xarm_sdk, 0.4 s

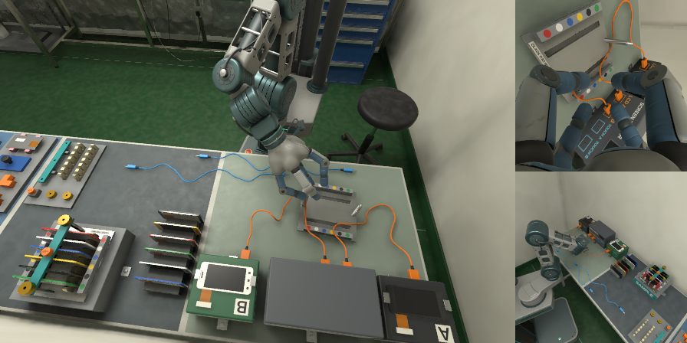R 478 245 122, 17 70 -69, 79 32 52, 44, tips 0 -32 157, 31 0 157, 0 31 158, -31 0 157. Base. Camera 822 217 689, -51 -18 -84, -34 94 0
arm.set_servo_cartesian([478.2, 244.6, 121.9, 143.0, -30.2, 132.8])
arm.set_gripper_position(232)
arm.move_thumb(0.0, -31.7, 157.2)
arm.move_index(30.8, 0.0, 157.1)
arm.move_middle(0.0, 31.2, 157.7)
arm.move_ring(-31.1, 0.0, 157.3)
base.move(0.0, 0.0, 0.0)

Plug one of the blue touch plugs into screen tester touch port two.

arm.set_servo_cartesian([453.7, 166.9, 91.4, 144.2, -30.3, 149.7])
arm.move_thumb(0.0, -31.4, 157.2)
arm.move_index(30.6, 0.0, 157.1)
arm.move_middle(0.0, 31.0, 157.4)
arm.move_ring(-31.4, 0.0, 157.4)
base.move(0.2, 0.0, 0.0)
